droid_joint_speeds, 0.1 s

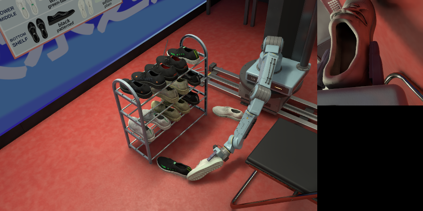R joints -20 99 -22 56 -144 39 85, 801 39 85, 87 -27 -41, -36 23 -90, 56. Torso joints 10. Base. Camera 1738 622 1593, -51 -54 -67, -66 75 -10

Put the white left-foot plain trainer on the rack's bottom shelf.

[-0.11, -0.11, 0.03, 0.40, 0.34, 0.23, -0.09, 0.33, 0.000, 0.000, 0.000, 0.00]
